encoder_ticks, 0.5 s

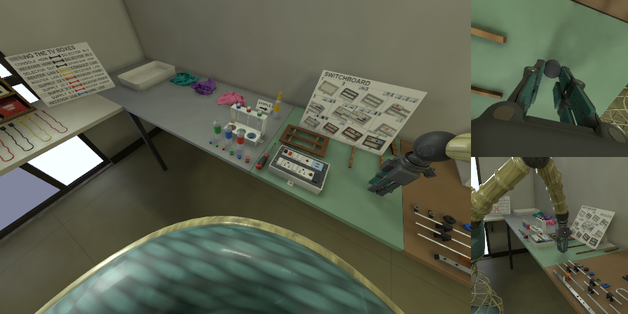R joints 151 49 6 122 -70 -48 -38, 584 -416 50, 0 -1 -100, -97 25 -1, 26. Torso joints 579. Base. Camera 123 22 603, 60 20 -77, 31 -95 0
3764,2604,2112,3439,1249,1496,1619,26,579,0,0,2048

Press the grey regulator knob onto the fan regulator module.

3690,2482,2251,3451,1310,1520,1737,0,579,0,0,2048
